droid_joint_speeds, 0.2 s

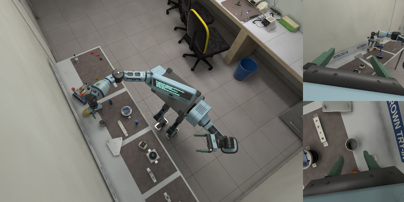R joints 137 44 -104 57 -62 83 -60, 654 -366 962, 11 31 -94, 95 -32 0, 60. L joints 32 73 65 118 -51 70 -26, 345 386 1273, 67 -74 -7, -71 -62 -33, 110. Torso joints 343. Base. Camera 836 364 2513, -35 -29 -89, -70 71 4

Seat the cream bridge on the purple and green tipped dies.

[0.00, 0.00, 0.00, 0.01, 0.00, 0.00, 0.01, 0.45, 0.00, -0.01, 0.00, -0.01, 0.00, 0.01, -0.01, 0.00, 0.000, 0.004, -0.157, 0.10]
